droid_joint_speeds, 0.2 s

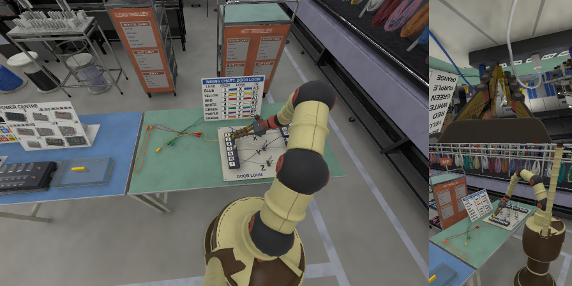R joints 33 36 32 83 56 71 36, 578 -94 81, 17 83 -53, -95 27 12, 12. Torso joints 277. Base. Head -13 57. Camera 47 172 895, 52 -12 -84, -22 -98 0

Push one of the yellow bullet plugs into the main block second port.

[0.00, 0.04, 0.00, -0.03, 0.00, -0.01, -0.01, 1.00, 0.000, 0.000, 0.000, 0.00, 0.00, 0.00]
